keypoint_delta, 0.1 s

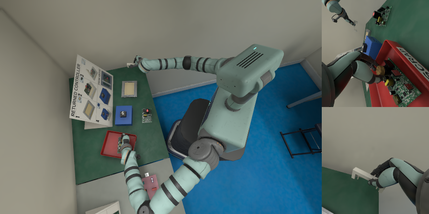R -158 874 671, -45 89 12, -1 -14 99, 9, tips 12 30 105, 18 52 107, 2 51 108. L -212 955 128, -47 88 6, -1 6 -100, 26, tips 13 -21 106, 18 -61 107, 3 -59 107. Base. Camera 1005, 3 93 36, 100 -3 0

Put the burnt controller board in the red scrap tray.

R501500500499498509499501491t500515495i499492498m501493497 L501480501499501486500499513t500509499i500493499m500491499 B500500500
